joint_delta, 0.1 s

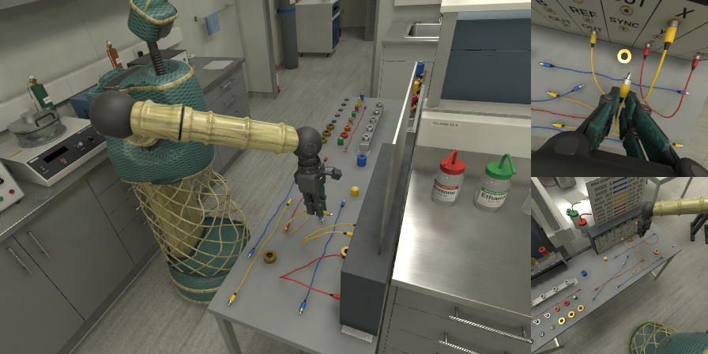R joints 141 47 27 97 -63 -65 40, 772 -431 183, 10 -3 -99, -23 -97 1, 11. Torso joints 615. Camera 915 -1163 875, -30 74 -60, 95 28 -12

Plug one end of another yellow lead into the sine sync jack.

R447485520476495531465489
